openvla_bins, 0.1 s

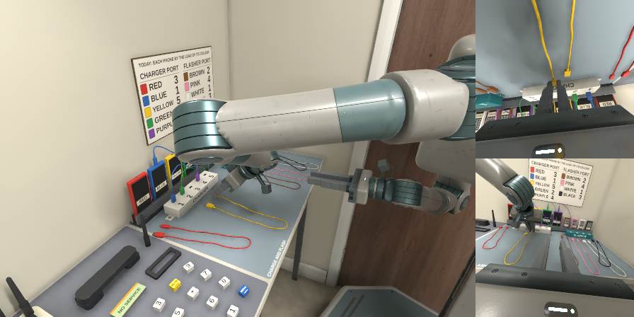R 244 62 861, -86 -13 49, 50 -41 76, 26. L -77 118 926, -60 49 63, -48 41 -77, 11. Base. Camera 569, -1 -89 -46

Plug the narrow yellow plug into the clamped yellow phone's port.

128 128 128 128 128 128 51 128 116 121 128 128 128 0 128 128 128
